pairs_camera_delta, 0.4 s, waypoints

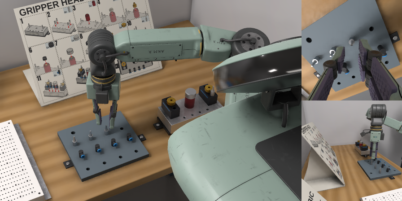R -125 50 1391, -2 73 68, 100 5 -1, 23. Base. Camera 1070, 3 -73 -68

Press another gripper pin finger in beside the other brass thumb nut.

position x=-1 y=+6 z=+5 rotation rx=+0.0 ry=-0.3 rz=+0.3 | base forward=+0 left=+0 turn_left=+0.0
